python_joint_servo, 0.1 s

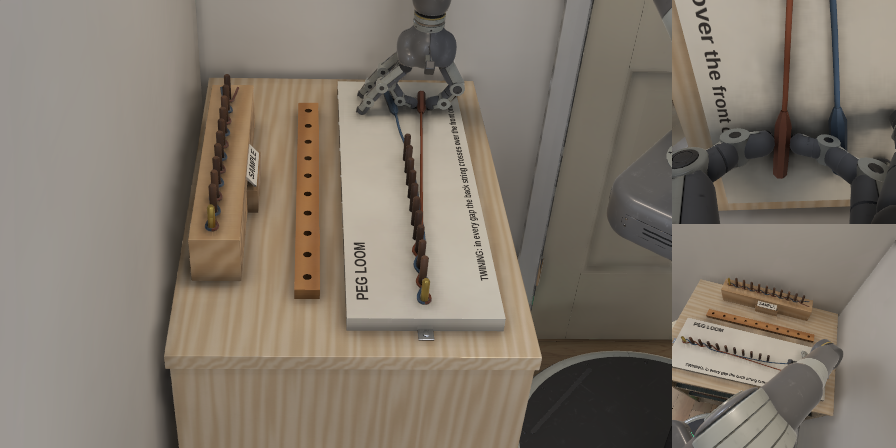R joints 5 35 10 99 -21 54 -43, 626 28 832, 1 1 -100, 80 60 1, 15, tips 0 -22 158, 30 114 165, 0 16 160, -30 114 165. Torso joints 668. Base. Camera -327 1425 1862, 50 -60 -62, -76 -65 2
arm.servo_j([0.084, 0.607, 0.169, 1.727, -0.373, 0.942, -0.758])
arm.gripper.move(0.015)
arm.move_thumb(0.000, -0.022, 0.158)
arm.move_index(0.030, 0.114, 0.165)
arm.move_middle(0.000, 0.016, 0.160)
arm.move_ring(-0.030, 0.114, 0.165)
torso.move(0.668)
base.move(0.000, 0.000, 0.000)

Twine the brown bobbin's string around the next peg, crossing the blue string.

arm.servo_j([0.076, 0.612, 0.165, 1.719, -0.383, 0.960, -0.757])
arm.gripper.move(0.023)
arm.move_thumb(0.000, -0.027, 0.158)
arm.move_index(0.030, 0.115, 0.165)
arm.move_middle(0.000, 0.022, 0.160)
arm.move_ring(-0.030, 0.116, 0.164)
